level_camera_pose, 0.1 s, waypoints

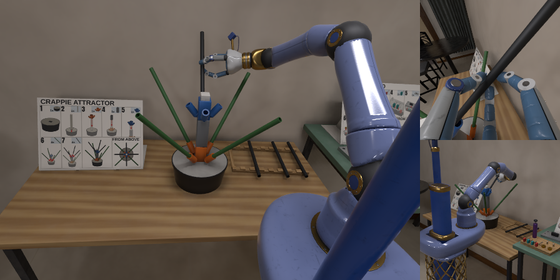R -1 253 947, -96 21 18, 27 59 76, 21, tips 0 -16 149, 16 13 149, -17 9 148. Base. Camera 704, 5 53 84, 100 -8 0
R500563487404521518527559576021t500500500i500500500m500500500 B500500500

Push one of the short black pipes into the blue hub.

R500565485404521517527559576004t500514492i494490496m503494497 B500499500
